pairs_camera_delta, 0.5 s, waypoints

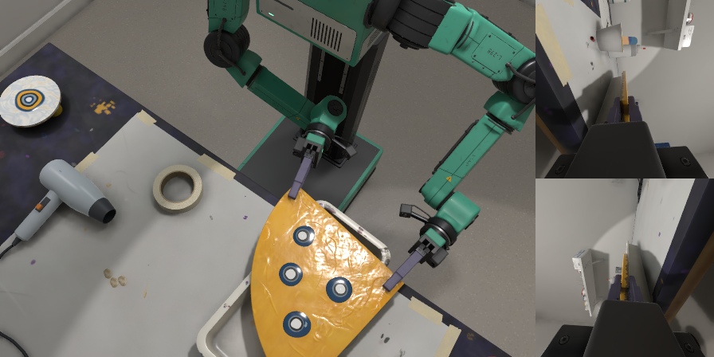R 55 36 976, -39 83 -39, 0 42 91, 12. L 238 212 893, -73 62 -29, 0 -43 -90, 12. Camera 1725, 0 -43 -90

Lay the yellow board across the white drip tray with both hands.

R: position x=+2 y=-1 z=+2 rotation rx=+0.4 ry=+0.0 rz=-0.6 grip=+34 | L: position x=+2 y=+1 z=+2 rotation rx=+0.0 ry=-0.1 rz=-0.6 grip=+34
